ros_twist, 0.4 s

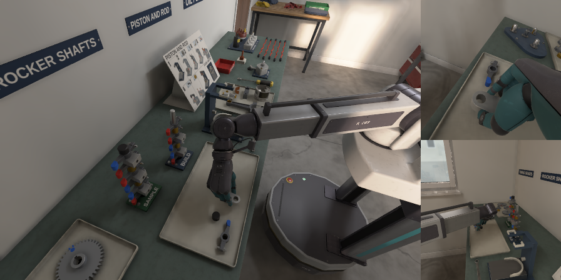R 521 442 50, -36 0 -93, 2 100 0, 9, tips 15 26 122, 16 67 123, 7 32 76, -8 29 69, -16 30 60. Base. Camera 499 749 624, 22 -66 -72, -93 -36 4

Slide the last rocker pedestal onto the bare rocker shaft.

twist: {linear: {x: 0.078, y: -0.036, z: 0.127}, angular: {x: -0.01, y: 0.00, z: -1.09}}
gripper: {position: 0.000}
thumb: {thumb_x: 0.000, thumb_y: 0.000, thumb_z: 0.000}
index: {index_x: 0.000, index_y: 0.000, index_z: 0.000}
middle: {middle_x: 0.000, middle_y: 0.001, middle_z: -0.006}
ring: {ring_x: 0.000, ring_y: -0.002, ring_z: -0.006}
little: {little_x: -0.002, little_y: 0.002, little_z: -0.002}
cmd_vel: {linear: {x: 0.000, y: 0.000}, angular: {z: 0.000}}
